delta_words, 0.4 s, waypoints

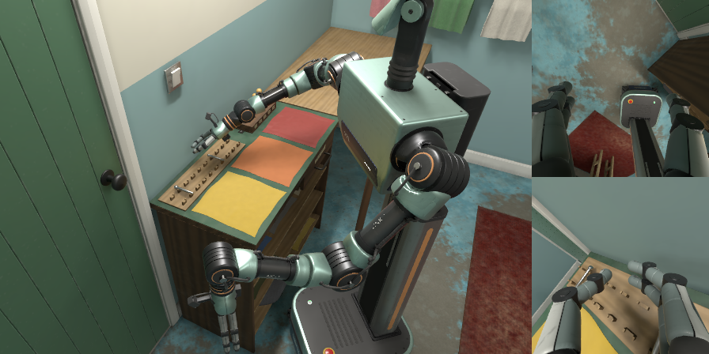R -262 924 1228, -79 52 -31, -14 34 93, 22, tips 0 -20 145, 12 19 146, -12 19 146. L -94 934 520, 0 100 0, -24 0 97, 126, tips 0 75 145, 12 -74 147, -12 -74 147. Base. Camera 1828, 0 66 75, 100 -1 0

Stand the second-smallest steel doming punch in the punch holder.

R left 24 down 6 near 84 tipaway 3 cw 7 tipright 27 open 1t500500500i500500500m500500500 L right 0 tipaway 0 B500500500
